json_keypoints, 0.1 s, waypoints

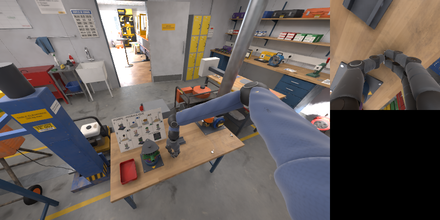R 620 -54 29, 0 0 -100, -61 -79 0, 0, tips 0 -12 176, 15 9 178, -15 9 178. Base. Camera 143 -4 883, 77 1 -63, 2 -100 0
{"arm": {"points": [620.5, -53.8, 149.1, 626.3, -45.9, 29.1, 614.1, -61.7, 29.2], "thumb": [0.0, -11.8, 176.4], "index": [15.2, 9.3, 178.2], "middle": [-15.2, 9.1, 178.1]}, "base": [0.0, 0.0, 0.000]}

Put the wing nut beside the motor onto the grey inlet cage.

{"arm": {"points": [620.6, -53.7, 148.9, 626.3, -45.9, 28.9, 614.1, -61.7, 29.0], "thumb": [0.0, 1.8, 169.1], "index": [15.2, -1.3, 172.9], "middle": [-15.2, -1.5, 172.8]}, "base": [-0.6, 0.5, 0.000]}
